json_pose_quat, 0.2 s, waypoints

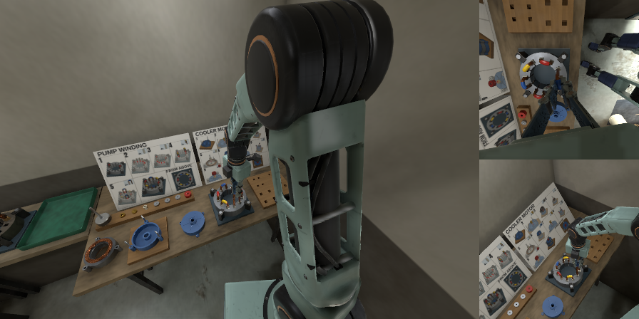R 417 122 141, 0 1 -100, -82 -57 -1, 11. Base. Camera 4 131 695, 74 -4 -67, -5 -100 0
{"arm": {"position": [0.417, 0.122, 0.141], "rotation": [0.006, -0.885, 0.466, 0.001], "gripper": 0.011}, "base": [0.000, 0.000, 0.000]}

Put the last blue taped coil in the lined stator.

{"arm": {"position": [0.417, 0.122, 0.135], "gripper": 0.007}}
